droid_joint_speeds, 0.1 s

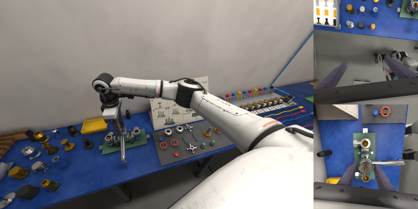R joints 79 13 -79 72 -103 95 -8, 528 -48 134, 0 0 -100, -92 40 0, 56. L joints 110 81 -81 122 -71 112 -134, 320 360 311, 0 0 -100, 0 -100 0, 128. Torso joints 378. Base. Head -30 40. Camera 144 -42 577, 66 -38 -64, -50 -87 0

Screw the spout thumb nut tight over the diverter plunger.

[0.09, 0.04, -0.13, 0.06, 0.10, -0.09, -2.12, 0.56, 0.00, 0.00, 0.00, 0.00, 0.00, 0.00, 0.00, 0.00, 0.000, 0.000, 0.000, 0.00, 0.00, 0.00]
